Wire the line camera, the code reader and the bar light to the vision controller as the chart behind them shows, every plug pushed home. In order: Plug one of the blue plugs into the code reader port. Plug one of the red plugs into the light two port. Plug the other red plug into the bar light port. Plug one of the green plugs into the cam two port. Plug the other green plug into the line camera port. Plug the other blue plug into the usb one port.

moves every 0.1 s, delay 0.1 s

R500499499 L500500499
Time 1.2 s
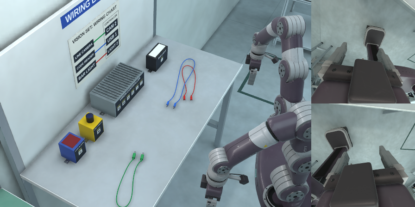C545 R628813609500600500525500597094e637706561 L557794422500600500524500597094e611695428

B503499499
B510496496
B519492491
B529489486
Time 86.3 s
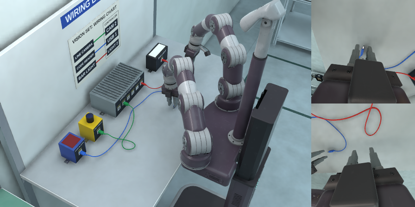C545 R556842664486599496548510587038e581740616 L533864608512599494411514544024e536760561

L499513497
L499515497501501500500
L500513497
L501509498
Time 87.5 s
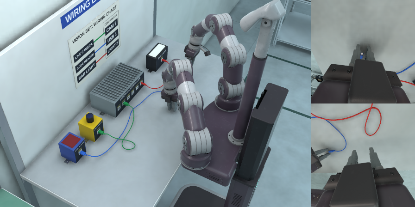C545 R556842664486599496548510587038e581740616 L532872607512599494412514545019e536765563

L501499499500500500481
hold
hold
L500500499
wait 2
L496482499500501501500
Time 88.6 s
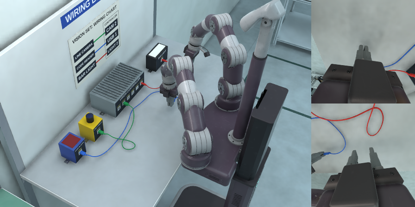C545 R554843661483598494549513586038e581740615 L528860606508600496415509552003e535756558

R467499453489501511500 L472490491509527512500
R466499451488502512500 L473498492512529511500
R467499451488501511500 L476500493513529510500
R470498457490501510500 L480500493512525508500
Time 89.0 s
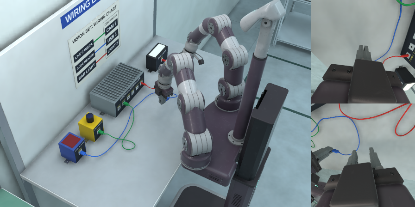C545 R540843642469593480546533582038e578739610 L516855602494599510442488580003e533747551

R474498463491502509500 L483499494511522505500
R477498466491502509500 L486499495510520503500
R480498471493501508500 L488499496509517503500
R484498475494501506500 L489499496508515502500e489500491
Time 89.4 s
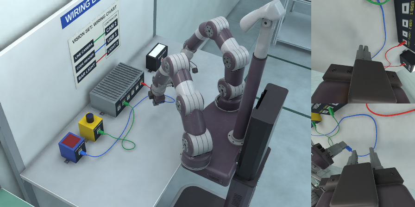C545 R527843626457585469543550576038e576740607 L508855600493595529474470592003e528743546

R485498477494501505500 L490499496507514502500
R484498477494501506500 L490499496507514501500
R479498469493502507500 L487499495510519500500
R472498459491502509500 L483499493514525500500
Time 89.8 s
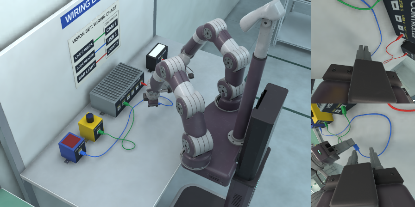C545 R520843615450578462539559570038e573741605 L503855599498591541494459591003e524745540

R467502455490502509500 L480498490516528499500
R465508457491502508500 L478498489516529497500
R471513467494502506500 L479498489513524496500
R480514480 L480498489508517496500
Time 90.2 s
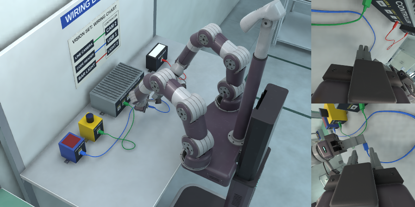C545 R506844598441566454534572561038e566746601 L495855596520580557527440575003e513754531

R490509490 L487498491504509498500
R497504496 L496499495502504500500
R500500499
hold
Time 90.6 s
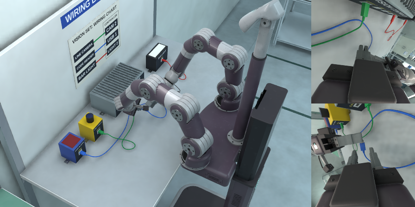C545 R500849592439564454533574559038e562751600 L489854592533574559537433564003e505759529

hold
hold
R496503495
R493507491501500501500 L500499499
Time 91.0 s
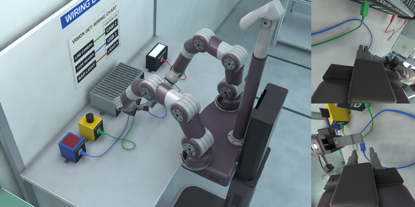C545 R500849592438564454533574559038e562751600 L489854593532574559537433564003e505759529

R492509491
R492508493
R494506494500501501500
R496504495
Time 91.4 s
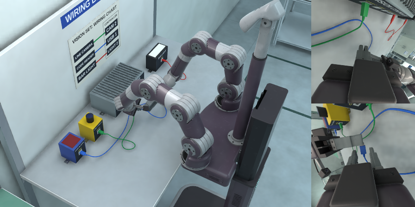C545 R496853589438564454532574559038e558754599 L489854592532574559537433564003e505759529

hold
hold
R500499500
R500499500500500500492
hold
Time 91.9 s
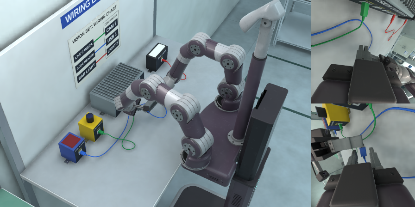C545 R495854588437563454532574559038e558756598 L489854592532574559537433564003e505759529

hold
hold
R501499499500500500470
hold
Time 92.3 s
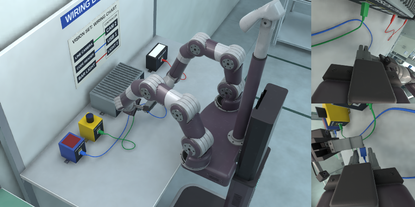C545 R495854588437563454532574559030e557756598 L489854592532574559537433564003e505759529

hold
hold
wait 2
L501499500500500500516
hold
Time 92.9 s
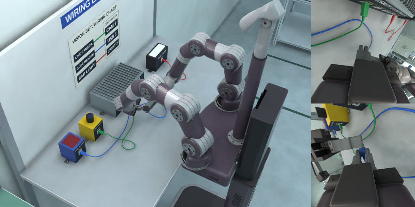C545 R495854588437563454532574559016e557756598 L489854592532574559537433564003e505759529

hold
hold
L498493494
L493482484
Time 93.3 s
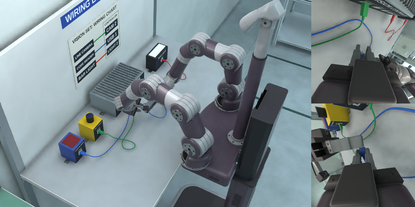C545 R495854588437563454532574559016e557756598 L489854592532574559537433565019e505759529

R497497505505500498500 L487476472498500501500
R491493516513500493500 L483478461494499503500
R487495526522500487500 L480484452491499506500
R485502532529500483500 L478493448489499509500
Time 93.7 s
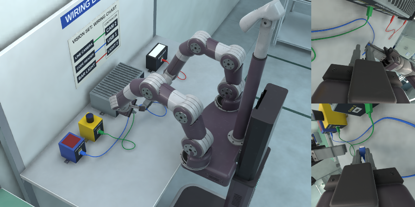C545 R492853593443573463537564568016e557753597 L482845579529578555538438568019e506751522

R486505530528500485500 L481498455489499508500
R489503522520501490500 L488500469491499505500
R494503515513501493500 L493500480494500503500
R496503512511501494500 L494499483495500503500
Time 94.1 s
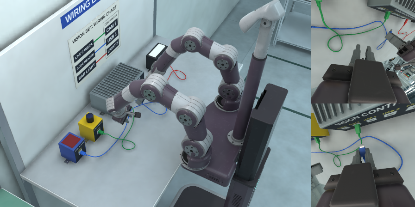C545 R487855604459591490546530583016e549746594 L475844562520587545542451576019e507745514

R496503511511500494500 L494499483495500504500
R496503511511500494500 L495499483496500504500
R495505512510500495500 L494499482495499503500
R494513514510501495500 L488499469492499505500
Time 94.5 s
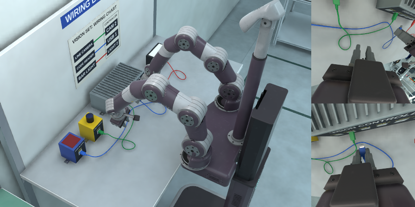C545 R484856609467594505548512587016e542744593 L472844555516590540545458579019e508743512

R493521516510501495500 L482499454489499509500
R494516512507500497500 L479498447487499510500
R496506506 L479498446487499510500
R499501503 L483498454488500509500
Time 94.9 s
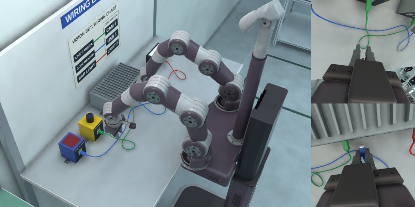C545 R481863614473595515549500587016e535750593 L464843536504597525547476585019e509740506

R499500502 L488498466490500507500
L493498481
R500500501 L498499493
hold
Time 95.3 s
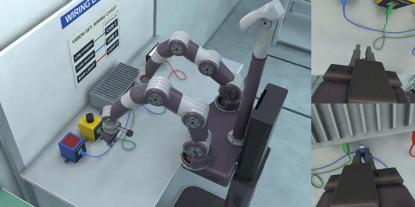C545 R480863615473595515549500587016e534751594 L459843523496599515549488587019e510738502

R501499500
hold
hold
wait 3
R501499501 L501499501
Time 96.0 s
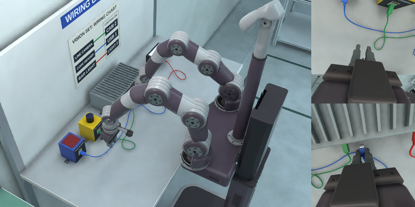C545 R480863615473595515549500587016e534751594 L459843523496599515549489587019e510738502

hold
hold
hold
R499499501
R496499503500500501500
